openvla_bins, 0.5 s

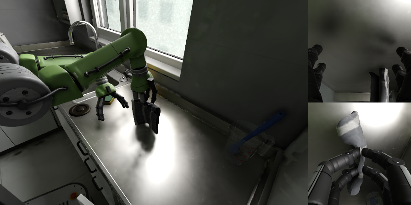R -30 1 609, 13 71 69, 57 -62 54, 0, tips 18 -6 147, 18 11 147, -18 10 147, -18 -6 147. L -206 47 732, 29 92 26, 70 -39 60, 126, tips 18 72 147, 18 -72 146, -18 -72 146, -18 72 146. Camera 513, 5 -81 -59

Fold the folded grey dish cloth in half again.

141 155 106 138 133 121 0 128 128 128 128 128 128 128 128 128 128 128 128 128 128 128 128 128 128 255 128 128 128 128 128 128 128 128 128 128 128 128
